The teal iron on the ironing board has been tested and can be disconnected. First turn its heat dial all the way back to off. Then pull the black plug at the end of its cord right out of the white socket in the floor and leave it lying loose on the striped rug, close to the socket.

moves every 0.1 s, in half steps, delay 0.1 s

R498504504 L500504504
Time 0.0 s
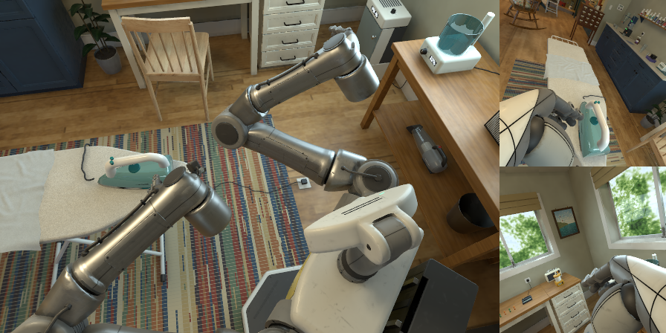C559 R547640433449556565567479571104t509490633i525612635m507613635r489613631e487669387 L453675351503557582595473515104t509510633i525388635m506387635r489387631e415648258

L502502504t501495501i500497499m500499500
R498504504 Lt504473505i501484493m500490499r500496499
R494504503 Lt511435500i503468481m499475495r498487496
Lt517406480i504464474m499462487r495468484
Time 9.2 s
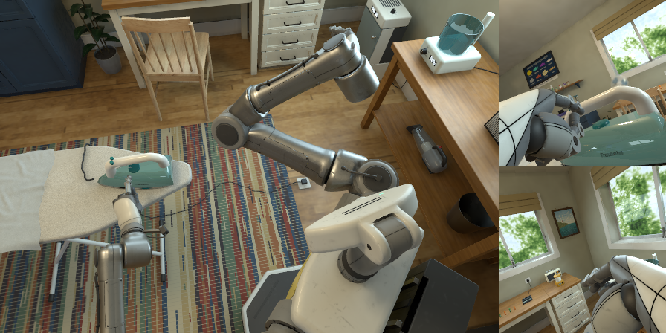C559 R547640433449556565567479571104t509490633i525612635m507613635r489613631e487669387 L404738364487573567547564439000t527415603i531381631m505456570r489459563e427725231

hold
Rm500499500
Ri497500500m499484499r500491501
Ri494500500m498457486r499460495
Ri493500499m499441461r500434467
Ri494500499m501453449r500443446
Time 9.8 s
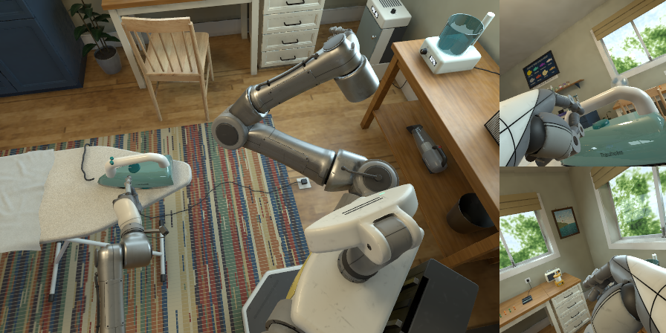C559 R547640433449556565567479571085t509490633i519612635m505570621r487572625e487669387 L404738364487573567547564439000t527415603i531381631m505456570r489459563e427725231

Rm502477460r502471450
Rm501494481r501494473
Rm501499494
Rm500500498r500500495
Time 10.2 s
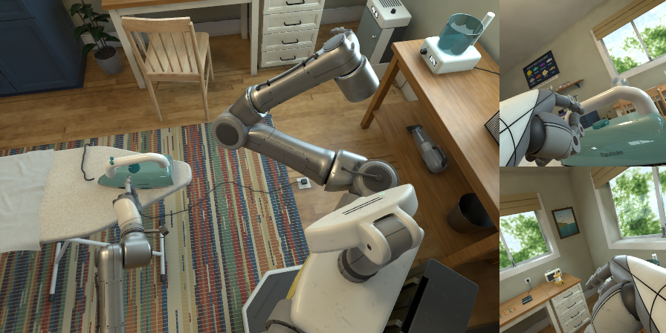C559 R547640433449556565567479571073t509490633i516612634m507547581r489543575e487669387 L404738364487573567547564439000t527415603i531381631m505456570r489459563e427725231

Rr500501496
hold
R501510508498500498500 L500502498
R504528519497498494500 L508498483
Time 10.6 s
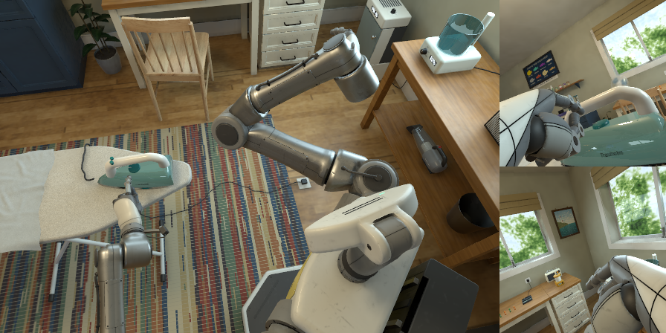C559 R547641433450557565567479571073t509490633i516612634m507547580r489544571e487670387 L404738364487573567547564439000t527415603i531381631m505456570r489459563e427725230

R507550529498494486500 L518494462
R512570541496492479500 L529488441
R515584548495492475500 L534486425
R516594552493490473500 L539484416
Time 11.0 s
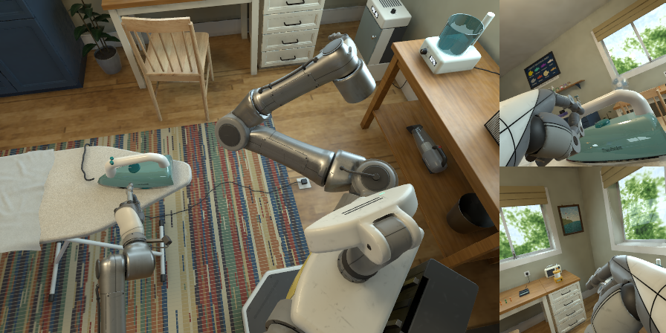C559 R550654440454565561560473575073t509490633i516612634m507547580r489544571e490680391 L409735352487573567547564440000t527415603i531381631m505456570r489459563e430724218

R516596554493490473500 L539484416
R518598554493490473500 L534484425500500502500
R516600552493492473500 L529488441
R516602552493492471500e539594510 L520494460
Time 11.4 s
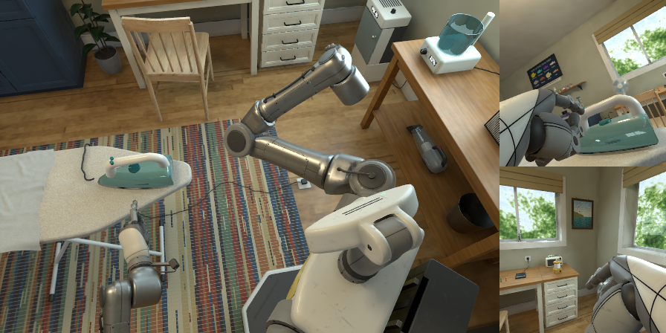C559 R554674450464576554549466581073t509490633i516612634m507547580r489544571e495699394 L417731336486573567547565440000t527415603i531381631m505456570r489459563e436721202

R516600552493490471500 L511498477
R516602552493490473500
R515602550495490473500
R515602548495490473500
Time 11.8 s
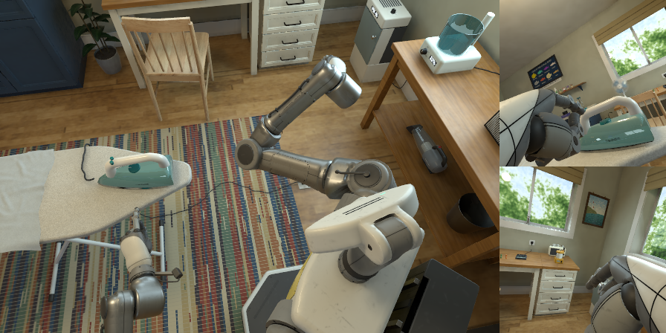C559 R558695460476585548535462586073t509490633i516612634m507547580r489544571e504720392 L419731333486573567547565440000t527415603i531381631m505456570r489459563e437719199

R515602546495492473500
R517604546493492473500
R515604546493490473500
R515606546495490473500
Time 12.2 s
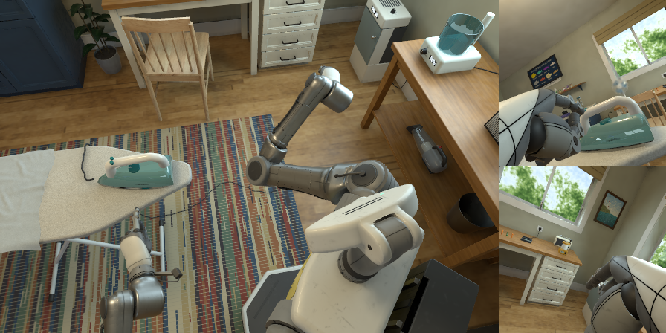C559 R562715468490590542522461590073t509490633i516612634m507547580r489544571e513737386 L418731333486573567547564440000t527415603i531381631m505456570r489459563e437719199

R515606546495490473500
R515606544495490473500 L500504502
R514606542495490475500
R514606542495492475500
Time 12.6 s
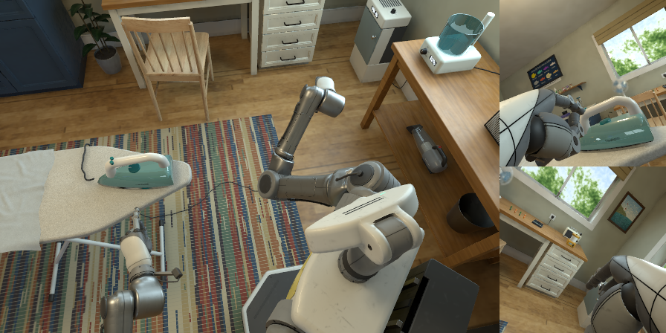C559 R566737477504593537507462592074t509490633i516612634m507547580r489544571e523749380 L419731332486573567547564440000t527415603i531381631m505456570r489459563e437719199

R516608542495492473500e572558468
R514610540495490473500e574556470
R516610538495490475500
R514608538495490475500
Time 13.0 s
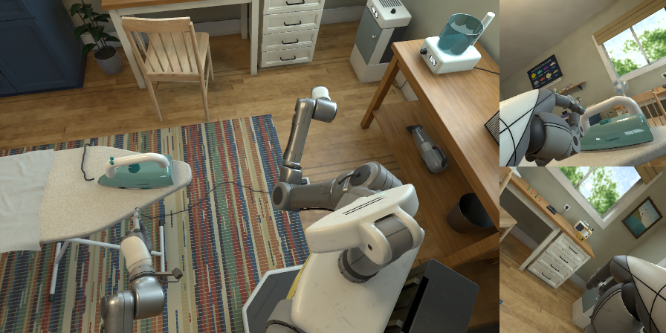C559 R570758484519592534495467594074t509490633i516612634m507547580r489544571e536759374 L419731332486573567547564440000t527415603i531381631m505456570r489459563e437719199

R514610538495490475500
R516610538495490475500
R516610536497490475500
R514612534497490475500
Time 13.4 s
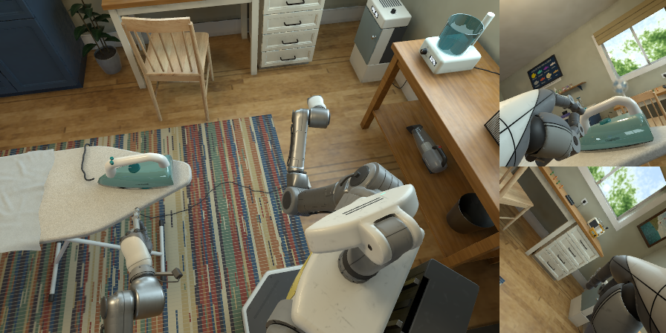C559 R575780491533589532483473595074t509490633i516612634m507547580r489544571e545763373 L419731332486573567547565440000t527415603i531381631m505456570r489459563e437719199

R513610532495490475500
R511602529494490477500
R511590525496492481500e519504506
R508568521498494486500
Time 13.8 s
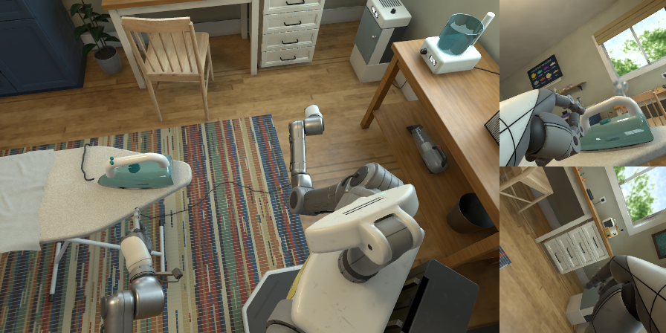C559 R579800497545584530473480594074t509490633i516612634m507547580r489544571e550765375 L419731333486573567547564440000t527415603i531381631m505456570r489459563e437719199

R502544514499496492500
R499524508500498496500
hold
hold
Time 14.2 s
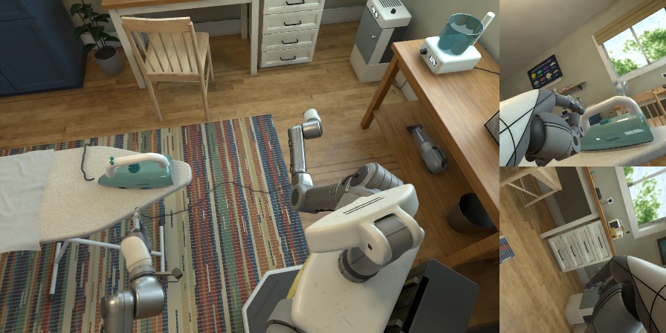C559 R579805498548582531471482594074t509490633i516612634m507547580r489544571e551764377 L419731332486573567547565440000t527415603i531381631m505456570r489459563e437719199

hold
hold
R498508504
R497510506
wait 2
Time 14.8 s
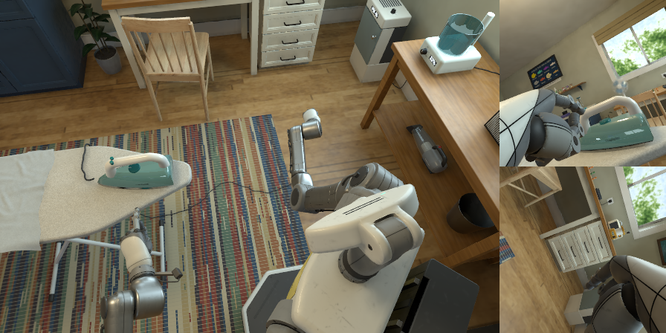C559 R579805499548582531471482594074t509490633i516612634m507547580r489544571e551764377 L419731332486573567547564440000t527415603i531381631m505456570r489459563e437719199

R500506504
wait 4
R500506502
R500510502 L498508504
R500518502e505516492 L498514504e505510490
R500526504e503526492 L498522504e505520490
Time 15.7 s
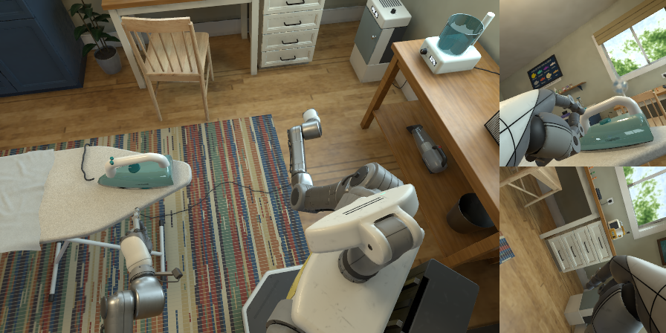C559 R579806499548582531471482594074t509490633i516612634m507547580r489544571e551765377 L419731333486573567547565440000t527415603i531381631m505456570r489459563e438720199

R500532504e503534492 L500528504e505526490
R498536504e503536492 L500534502e505530490
R500542502e505544490 L500542502e505536489
R500550502e505548492 L498548502e505542490
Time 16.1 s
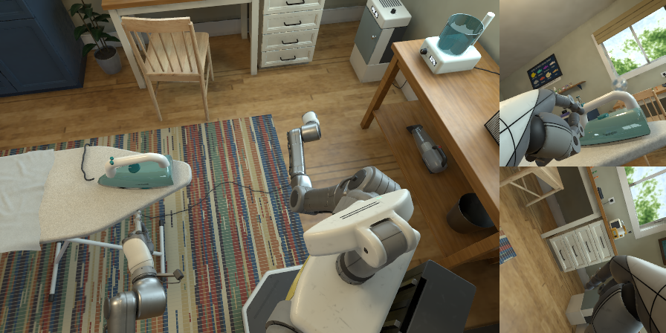C559 R579812499548582531471482594074t509490633i516612634m507547580r489544571e551772377 L419737332486573567547564440000t527415603i531381631m505456570r489459563e438727199

R500556502e505548492 L498552504e507546491
R500560504e505546492 L498558504e509548491
R500558502e505546492 L500556504e509546491
R500550502e503546492 L500548502e507542491
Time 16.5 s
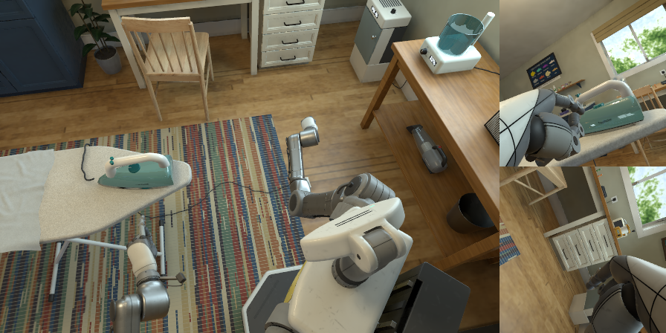C559 R579823499548582531471482594074t509490633i516612634m507547580r489544571e551781377 L418748333486573567547564440000t527415603i531381631m505456570r489459563e438737199

R500546502e503546492 L500542502e505540490
R500546504e503546492 L498544502498500500500e505540490
R500548504e505546492 L498546504e505540490
R500546504e503546492 L498544504e505538490
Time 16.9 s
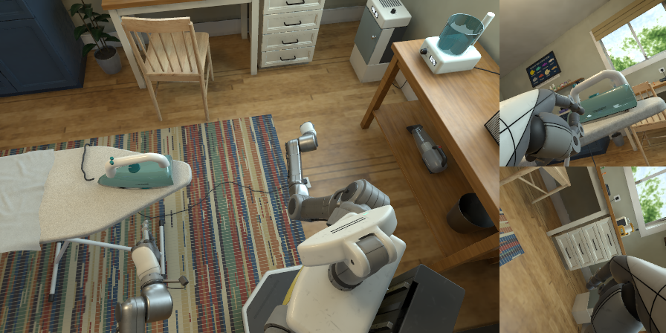C559 R579832499548582531471482594074t509490633i516612634m507547580r489544571e551790377 L418757332486573567547564439000t527415603i531381631m505456570r489459563e438746199

R500546502e503546492 L500544502e505540490
R498546502e503546492 L500544502e505540490
R498548502e503546492 L500546502e505540490
R500548502e503546492 L500546504e505540490
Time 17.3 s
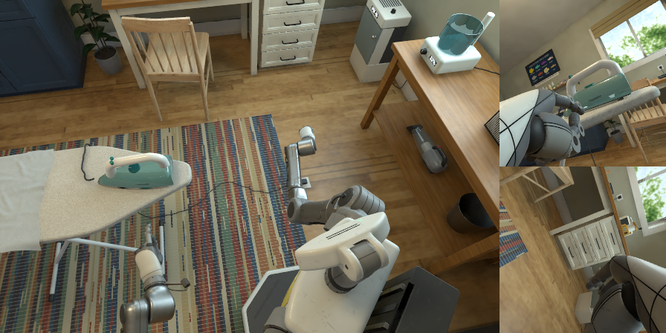C559 R579840499548582531471482594074t509490633i516612634m507547580r489544571e551799377 L418766332486573567547564439000t527415603i531381631m505456570r489459563e438755199

R500548502e503546492 L500544504e505540490
R500546502e503546492 L500544502e505540490
R500550502e503546494 L498546502e505542490
R500550502e503546494 L498548502e505542490
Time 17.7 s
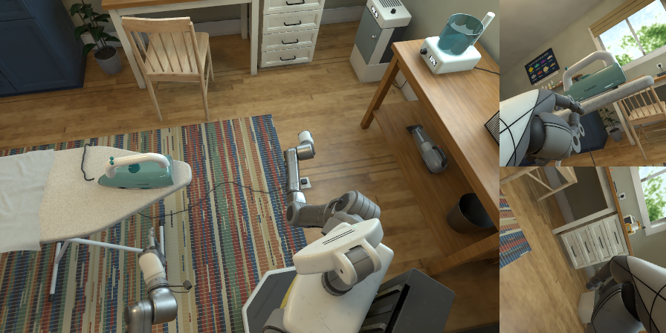C559 R579849499548582531471482594074t509490633i516612634m507547580r489544571e551808377 L419775332486573567547564439000t527415603i531381631m505456570r489459563e438764198

R500548502e505546494 L500546504e505540492
R500546504e505546494 L500544502e505540490
R500546502e503546494 L500544502e505540490
R498546502e503546494 L498544502e503540492
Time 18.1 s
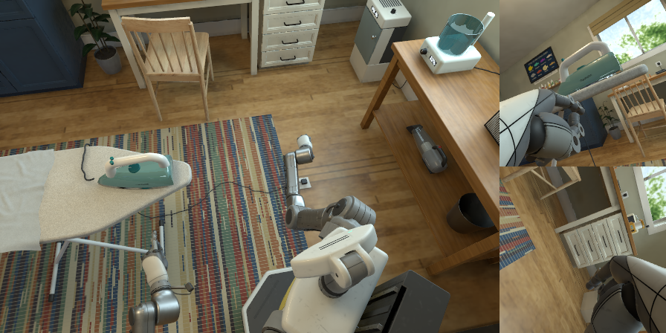C559 R579859499548582531471482594074t509490633i516612634m507547580r489544571e551817377 L419784332486573567547564439000t527415603i531381631m505456570r489459563e438773198

R500548502e503546494 L498546504e505542492
R500548502e503546494 L500546504e505540492
R500546502e503546494 L500546502e505540492
R500548502e503546494 L500546502e505540490
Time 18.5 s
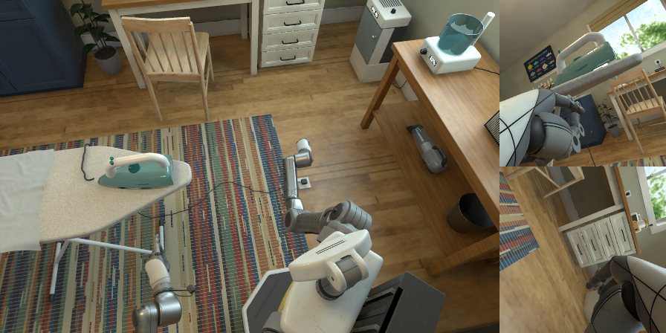C559 R579867499548582531471482594074t509490633i516612634m507547580r489544571e551826377 L419793333486573567547564439000t527415603i531381631m505456570r489459563e438782198

R500548502e503546494 L498544502e505540492
R500550502e503546494 L500546502e505540492
R500550502e503546494 L500546502e505542492
R500546502e503546494 L500544502e503540492
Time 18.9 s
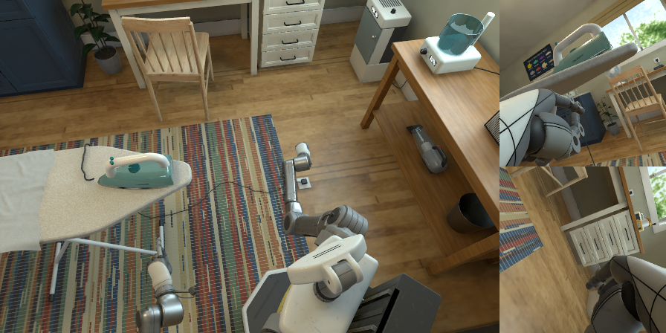C559 R579876499548582531471482594074t509490633i516612634m507547580r489544571e551835377 L419802333486573567547564439000t527415603i531381631m505456570r489459563e438791198

R500548502e503546494 L498546504e503540492
R498548502e503546494 L500546502e503540492
R500550502e503546494 L500548502e505542492
R500546502e500546496 L500544502e503540492
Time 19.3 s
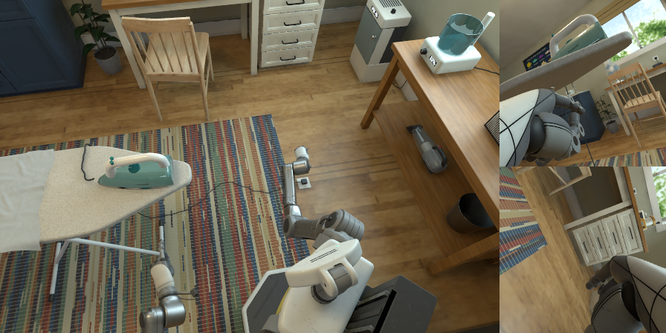C559 R579885499548582531471482594074t509490633i516612634m507547580r489544571e551844377 L419811333486573567547564439000t527415603i531381631m505456570r489459563e438800198

R500548502e500546496 L498546502e503542492
R498548502e503546494 L498546502e503542492
R500550502e503546494 L500546502e505542492
R500550502e502546496 L500546504e505542494
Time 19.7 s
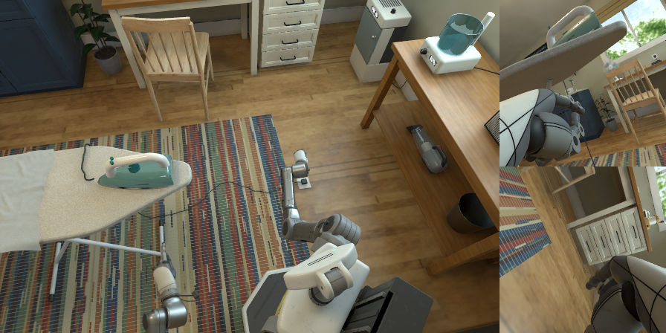C559 R579894499548582531471482594074t509490633i516612634m507547580r489544571e551853377 L418820333486573567547564439000t527415603i531381631m505456570r489459563e438809198

R500546502e502546496 L500546502e503540494
R500540502e503546494 L500540502e501538494
R500534502e501544494 L500532502e499532494
R500528502e501532494 L500524502e501524494
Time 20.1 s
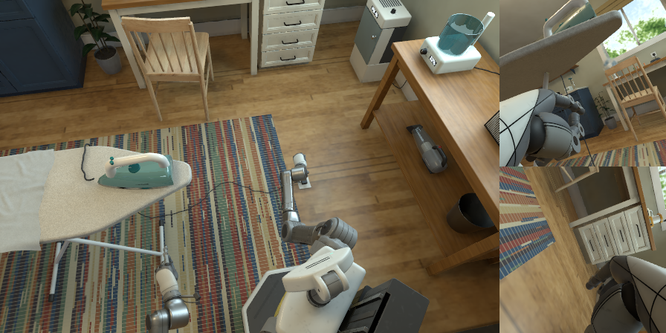C559 R579903499548582531471482594074t509490633i516612634m507547580r489544571e551862377 L419828333486573567547564439000t527415603i531381631m505456570r489459563e438817198

R498520502e500520496 L500518502e503514494
L500512502
R500510500
hold
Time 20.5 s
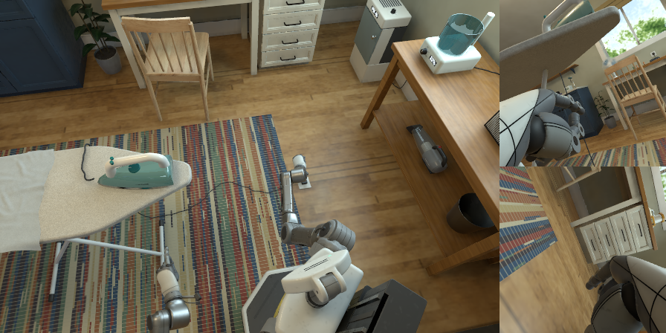C559 R579905499548582531471482594074t509490633i516612634m507547580r489544571e551864377 L419831333486573567547564439000t527415603i531381631m505456570r489459563e438819198

R500508502
hold
hold
hold
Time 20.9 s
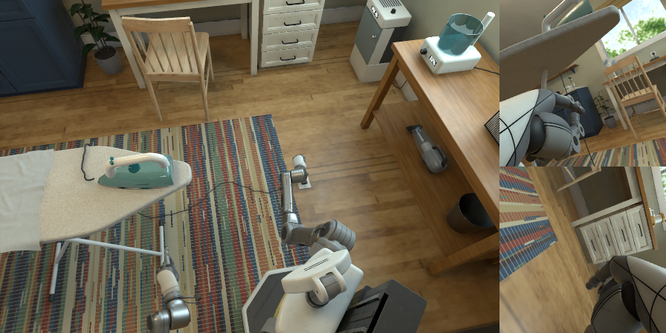C559 R579905499548582531471482594074t509490633i516612634m507547580r489544571e551864377 L419831333486573567547564439000t527415603i531381631m505456570r489459563e438819198

hold
R500508502 L498504502
R500514500e500512496 L498512502e503508494
R500526500e501526494 L500524502e503522494
R500540502e502540496 L500538502e503534494
R500552502e502544496 L500548502e505542492
